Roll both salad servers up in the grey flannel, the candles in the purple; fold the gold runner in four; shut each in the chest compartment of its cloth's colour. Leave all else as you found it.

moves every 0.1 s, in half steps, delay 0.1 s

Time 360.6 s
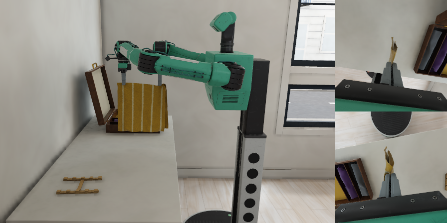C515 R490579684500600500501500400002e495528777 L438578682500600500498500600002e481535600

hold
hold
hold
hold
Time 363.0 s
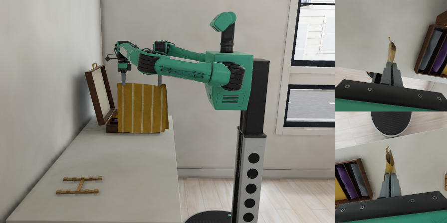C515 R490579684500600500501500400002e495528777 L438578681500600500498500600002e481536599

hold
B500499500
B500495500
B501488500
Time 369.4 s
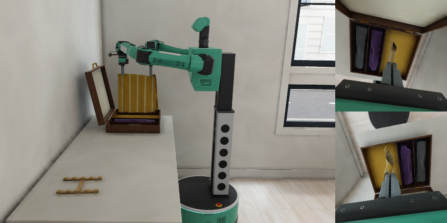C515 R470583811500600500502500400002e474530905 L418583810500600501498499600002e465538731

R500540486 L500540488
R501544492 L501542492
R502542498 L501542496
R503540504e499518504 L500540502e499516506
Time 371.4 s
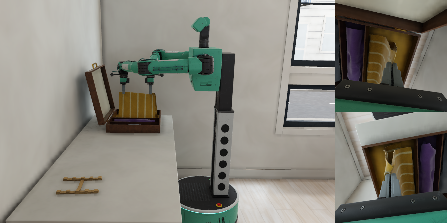C515 R469622832500600500502500400002e482551922 L417622831500600500498500600002e465559751

R501528530 L502526528
R501526530 L502528528
R502526528 L502528528
R503528530 L500526528
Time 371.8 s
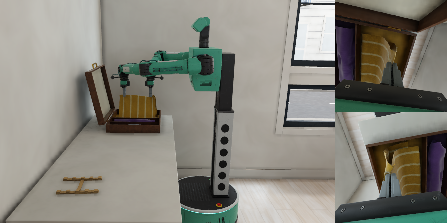C515 R469629839500600500502500400002e487554928 L417629838500600500498500600002e467562759

R503526530 L500524528
R502524526 L502524526
R501520522 L503520522
R501514516502502502500 L503514516
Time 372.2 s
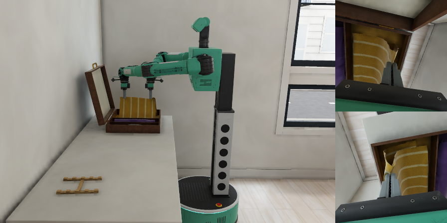C515 R469635846501600499502499400002e491557933 L416634845500600500498500600002e470566768

R502510512 L502510510
R503504506500500500500
L504498499
hold
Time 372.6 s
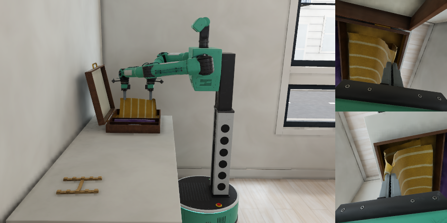C515 R469637848500600500502500400002e494558935 L416637847500600500498500600002e472567773

hold
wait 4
R503500506504500501500 L503498506504500499500
R502500514510500500500 L502498514508500501500
R503500522514500500500 L501500520512502502500
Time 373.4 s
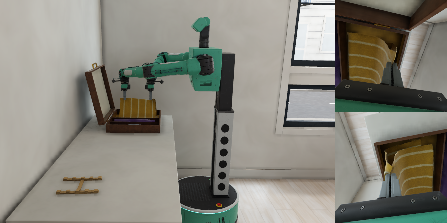C515 R469637849500600501502501400002e494558935 L416637848500600502498498600002e472568773

R502500526518500499500 L502502524516502501500
R502502528520500499500 L502502528518500501500
R502502528518500501500e490490489 L502500528520500501500
R503500530518500501500 L502500528520500501500
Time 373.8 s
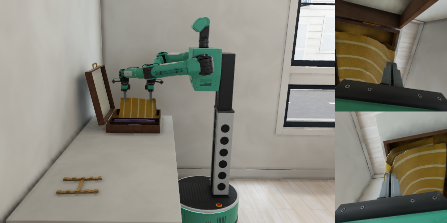C515 R469638855500599513502513401002e492557934 L416637854500599513499487599002e473570773

R502500528518500501500 L502498526518500501500
R503500522514500500500 L503498520514500500500
R502498514510500498500 L502498514510500500500
hold
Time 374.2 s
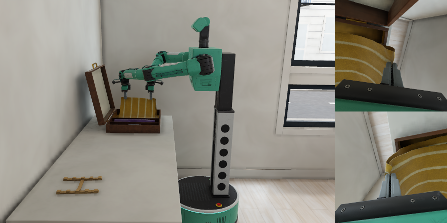C515 R469638861499597526502526403002e491555933 L416638860500597525499475597002e473572772

hold
R504498497
hold
hold
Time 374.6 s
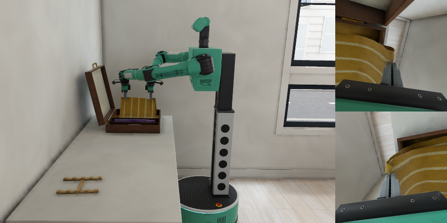C515 R469638862500596527502527404002e491555932 L416638861499596527499473596002e473573772

L504498497
L503498495
R502496489 L504496487
R503494479 L505492479
R504494471 L503492469e489494469
R503494465 L502492463
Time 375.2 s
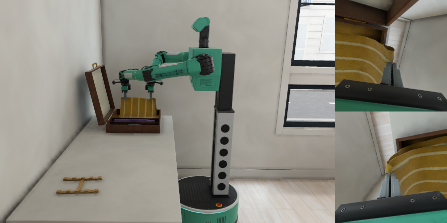C515 R469638860500596527502527404002e489555931 L416637859499596527499473596002e472573769

R502496463 L504494463
R504496463502500502500 L504496463
R505498465 L504498463502500500500
R503500465 L504498461
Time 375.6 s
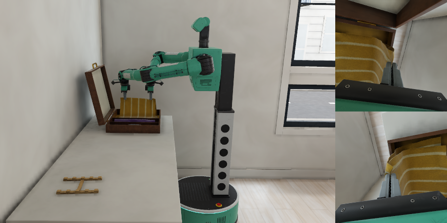C515 R469637852499596528502528404002e484555925 L416637851499596527499473596002e469572759

R502502463502500500500 L504502463502500500500
R504506463 L504506463504500499500
R504508463502500500500 L502508463
R502510463502500500500 L502508463502500500500
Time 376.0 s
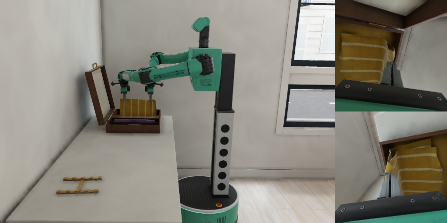C515 R469638845499596529502529404002e479557917 L417638843499596529499471596002e468574749

R503512465502500500500 L503510465502500500500e499506470
R503512467504500499500 L503512467504500499500e499506470
R503512467 L503512467504500499500
R503514467504500499500 L503514467504500499500
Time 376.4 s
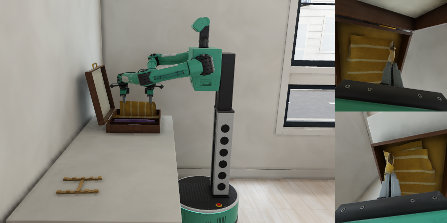C515 R469641837499595531502531405002e474560909 L417640836500595531498469595002e467575741

R503518469504500501500 L503516469506500501500
R504520471504500501500 L503518469
R504522471504500499500 L504520471504500499500
R502522471504500499500 L502522473506500499500
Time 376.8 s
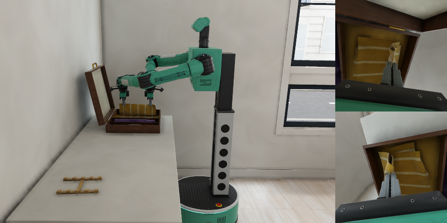C515 R469645831499594534502534406002e470563900 L417644829499594534498466594002e468578733

R502522473504500501500 L502524473506500501500
R504522475504500501500 L502522473504500501500
R504524477506500499500 L502524475504500501500
R502526477506500499500 L502524477506500501500
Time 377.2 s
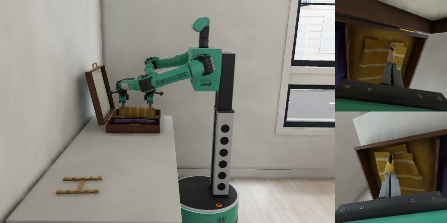C515 R470650825499593537501537407002e468567892 L417650824500593537498463593002e470583727

R503526479504500501500 L502524477506500499500
R501526480504500501500 L503526479506500499500
R503528479506500499500 L503528481506500501500
R503528481506500499500 L503528479
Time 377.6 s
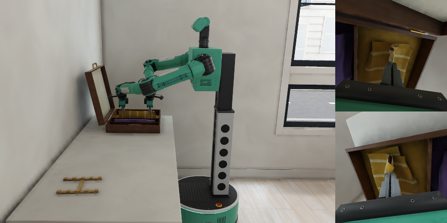C515 R469657820499591541501541409002e466572884 L417656819500591541498459591002e472587723

R503528481504500501500 L503528481504500501500e509514491
R503528483504500501500 L501528484506500501500
R502526488504500499500 L502526486506498499500
R502522488504500499500 L502522488504498499500
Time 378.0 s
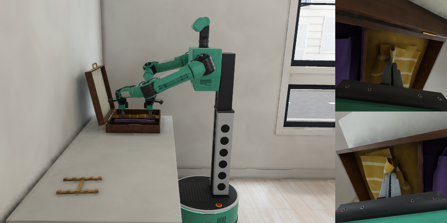C515 R470663816499589545501545411002e466576877 L417663815499589545499455589002e474591719

R503516491 L503514491502500502500
R503512495502500502500 L503510493
R502506498 L502504498502500500500
hold
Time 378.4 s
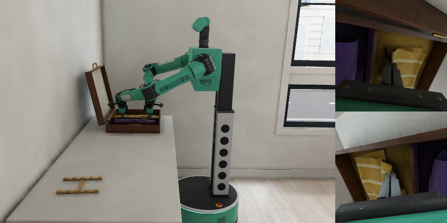C515 R470667814499588547501547412002e466579873 L417667813499589546498454589002e476594718

hold
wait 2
R502498502
R501498504 L503496504
hold
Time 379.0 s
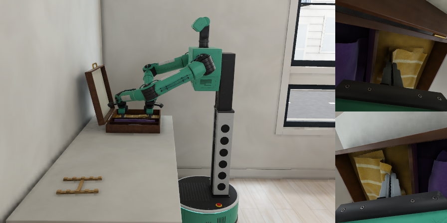C515 R470668814499588547501548412002e466579873 L417667813500588547498453588002e476594718

hold
hold
L502500498
R504500497502500500500 L501504496502500502500
R504502497 L499504496
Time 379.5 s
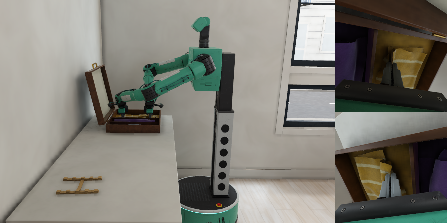C515 R469668815499588547501547412002e466579873 L417667813499588547498453588002e476594718

R502504498 L499504496502502502500
hold
hold
hold
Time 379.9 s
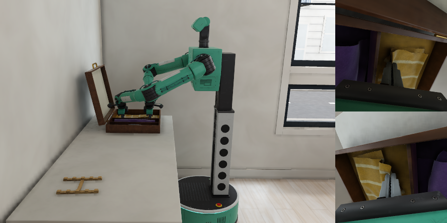C515 R470669814499588548501548412002e466580872 L417668812499588548499452588002e476595718

R504498499500500500512 L502498500500500500512
hold
L502498502
hold
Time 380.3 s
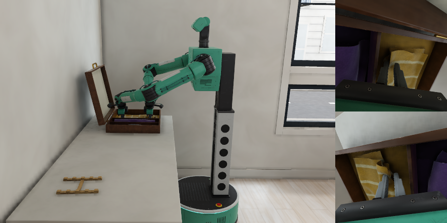C515 R470668814499588548501548412014e466580872 L417668812499588548499452588014e476595718

R500498502500500500504 L504498501500500500504
hold
R502498500
hold
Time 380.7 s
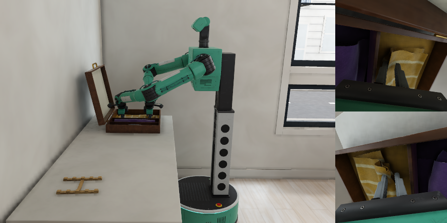C515 R470668814499588548501548412018e466580872 L417668812499588548499452588018e476595718

hold
L502498500
hold
R502494498 L501494496
R503488491498500500500 L502488489498498500500
R502478486496500499503 L504478485494498501503
R502470486492500499503 L504470485492500499500
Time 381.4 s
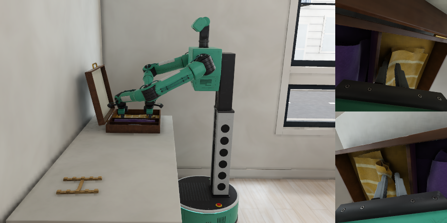C515 R470667813499588548501548412018e466579871 L417667811499588548499452588018e476595717

R504466489488500500500 L504462489488500500500
R507464493484500501500 L507460495484500501500
R508462497480500501500 L508460497480500499500e480458513
R508460497480500501500 L510462496480500499500e480458517
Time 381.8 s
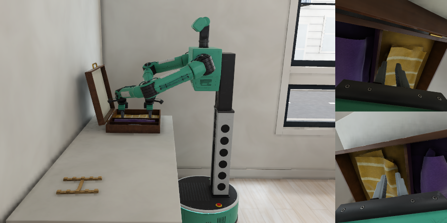C515 R470660810499592540502540408021e466575875 L417660808499592540498460592021e474588715

R508462499482500499500 L510460498482500499500e484462517
R508462499484500499500 L510462498484500499500
R508462501486500500503 L510462500484500501503
R509462503486500500500 L511462502486500500500
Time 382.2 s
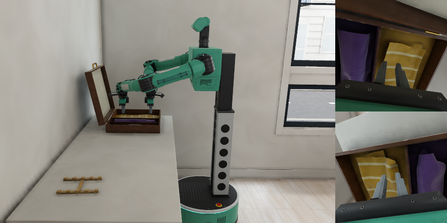C515 R472652810500597526502526404021e467572885 L419652808499596526498474596021e470580717

R511464506484500501500 L511462506486500498500
R509464509484500501500 L509462509484500499500
R510464511486500500504 L510464511484500501504
R510464513486500500500 L510464513486500500500
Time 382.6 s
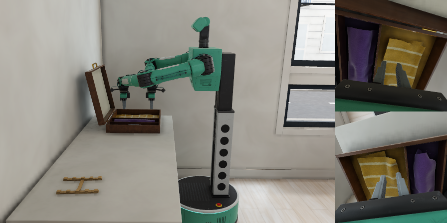C515 R473644811499599515502515401024e469568894 L421644809500599515498485599024e468573722

R510466513486500498500 L512466512486500498500
R510470511488500498500 L512468512488500500500
R510476511490500500500 L509474509490500500500
R507480507492500501500 L507480507492500499500
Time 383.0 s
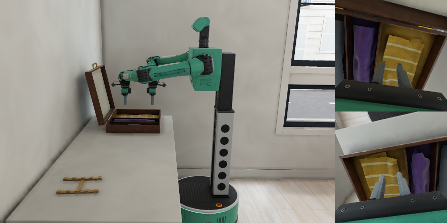C515 R475637814500600504502504400028e472565903 L423637812500600504498496600028e466568728

R505486503496500501503 L505488503494500501503
L502494502498500500500
hold
hold
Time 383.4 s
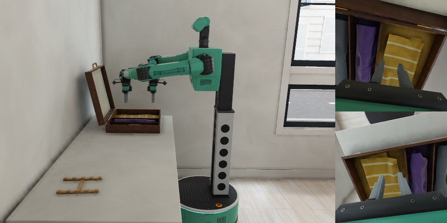C515 R476634815500600500502500400031e474565907 L423634813500600500498500600031e466566731

hold
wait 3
L504498497
L503498495e498494502
hold
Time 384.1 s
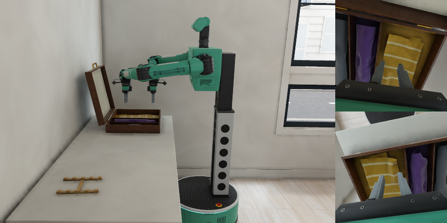C515 R476634815500600500502500400031e473565907 L423634813500600500498500600031e466566731

R502498498
hold
hold
R504490497500504500500 L509496480500496500500
R504480497500510500500 L515492457500490500500
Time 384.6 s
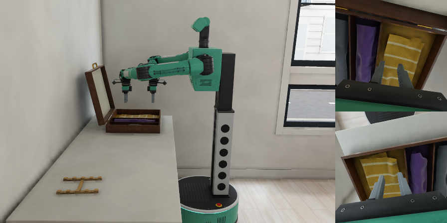C515 R476634815500600500502500400031e473565907 L423634813500600500498500600031e465564731

R504470497500516500500 L522488436500484500500
R501462496500518500500e498478500 L528488423500482500500
R501456496500520500500 L531488416500480500500
R502454498500520500500 L532488418500480500500
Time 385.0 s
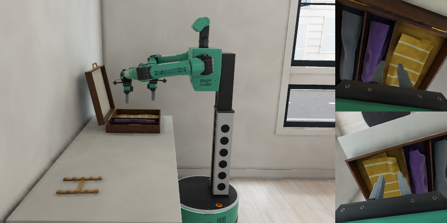C515 R476628815500600500491500400031e473561907 L427632800499600500487500599031e467563717

R502452498500520500500 L534488420500480498500
R500448498500520500500 L534490420500480498500e527492425
R499446496500520500500 L534490422500480500500e531488424
R499446496500522502500 L534490422500478500500e535492426
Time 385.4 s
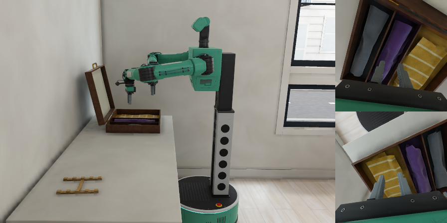C515 R475618814500600500476500403031e473556907 L434630782500600500472500596031e473562698

R495440495497526507500 L538492419500476498500e539494427
R487434492496532511500 L542492418500474498500
R478426491496534513500 L546492418500472498500
R472422490496534515503 L545494416500470498500
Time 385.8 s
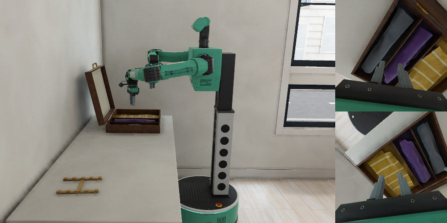C515 R473605813495600498456496410031e473549907 L442629765499600500455500589031e482560681

R464420490496534515500 L545494416500470500500
R462420488494532513500 L544494420500472500500
R458422488494532513500e502448486 L543494424500472500500
R456426491496532515500e501448484 L540494433500472498500
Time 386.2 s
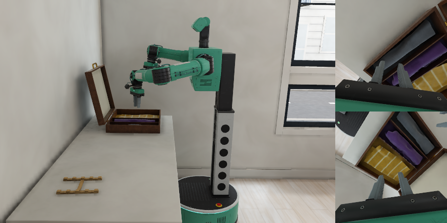C515 R465587810484599498436488424034e472539905 L452627746499600500436499577031e496560665

R452430493496532515500 L535496440500472498500
R452438491494530513500 L530498447500472500500e549492464
R446440492492528511500 L526498449500472500500
R442440493490524512500 L525498454500474498500
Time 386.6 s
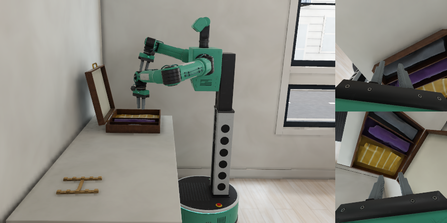C515 R454573808473596499421478443034e473529901 L459627732500600501421499561031e509558654

R436442492490524512500 L524498458500476498500
R430442491490524512500 L522498460498474500500
R426444492490524512500 L520498462498474500500
R422448492490524512500 L521498464500474500500
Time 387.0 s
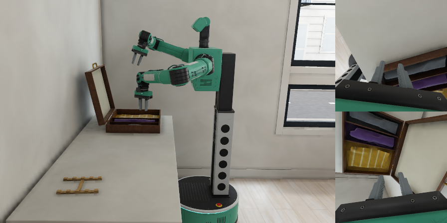C515 R440560805466594498414468461034e473524898 L464627722500600500410500544031e519558648

R420454494490524512500 L519498467500474500500
R420460494490522512500 L518498471500476500500
R418470497492522511500 L514498473500476500500
R420478496492520511500 L512498474500476500500
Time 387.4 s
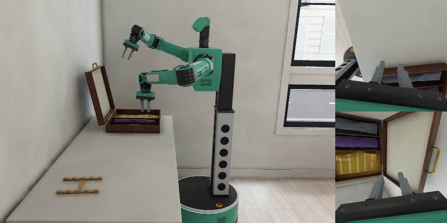C515 R421550803458591498411458480034e472521892 L468627714500600500403500526031e528557644

R420484496493514509500 L510498476500480500500
R419488499495510505500 L511498478500486500500
R417490497497506505500 L511498480500486500500
R418492497497506505500 L511498482500486500500
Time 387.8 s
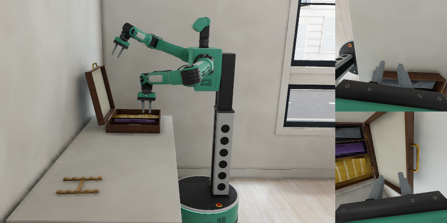C515 R403546802453588499412453493034e470520884 L470627708500600500401500511031e534557642

R425494498497504505500 L510498484500488500500
R435498500496504503500 L506498487500490500500
R450498502 L505498493500492500500
R464500502499502504500 L505498495500494500500
